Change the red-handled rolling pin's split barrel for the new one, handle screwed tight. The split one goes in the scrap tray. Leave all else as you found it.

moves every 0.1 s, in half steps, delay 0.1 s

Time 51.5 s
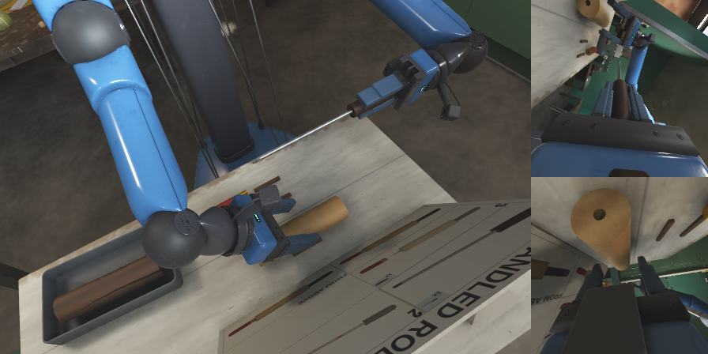C556 R498626306566567535454499589064e428556352 L526602348411501453511403479026e529560424

R500526500
R498514501
hold
hold
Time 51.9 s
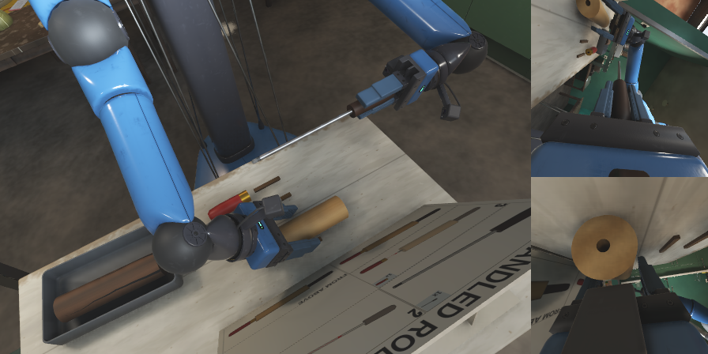C556 R498630306566567535454500589064e429555350 L526602348411501453511403479026e529560424

R501500502500500500460
R501500502500500500460
R500498500500500500460
hold
R498500501500500500460
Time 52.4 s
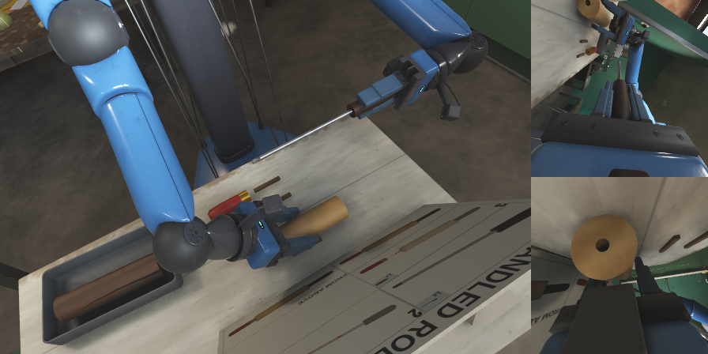C556 R498630306566567535454500589045e429555350 L526602348411501453511403479026e529560424

R498500501500500500490
R498500501500500500490
R500500500500500500490
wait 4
R498480501
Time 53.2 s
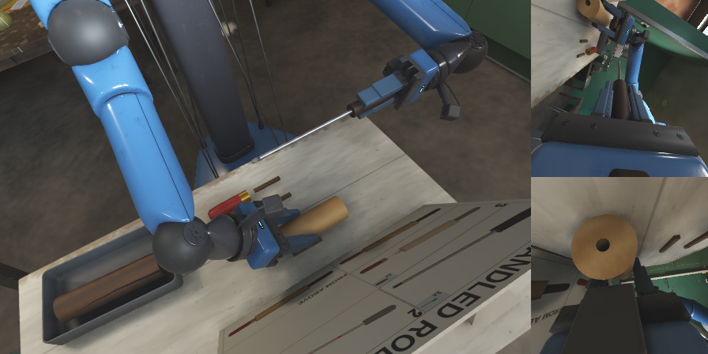C556 R498630306566567535454500589045e429555350 L526602348411501453511403479026e529560424

R494460500
R478450500497500497500
R459448505494500496500
R435454511491500495500
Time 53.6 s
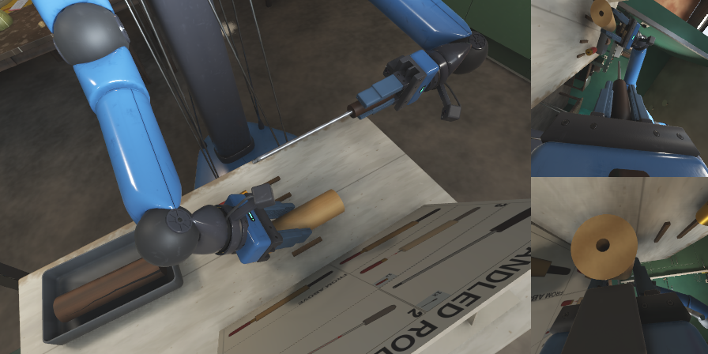C556 R493620306566567533454503589045e424561358 L526602348411501454511403479026e529560424

R417464514488500492500
R412468516487500490500
R411468514486500493500
R411468514486500493500
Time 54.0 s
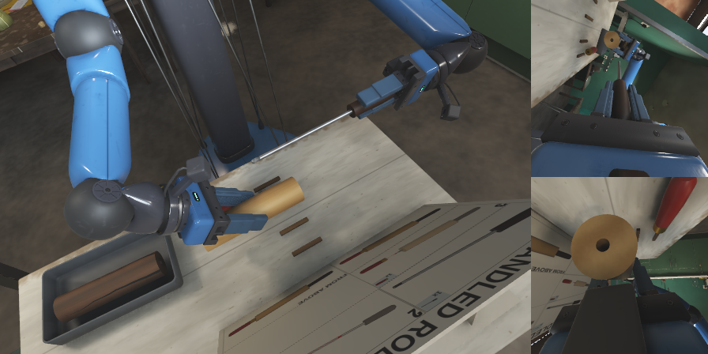C556 R474613309570566525455514588045e414567371 L526602348411501453511403479026e529560424

R413468515488498492500
R422468516488498492500
R437468514489500494500
R473470513494500496500
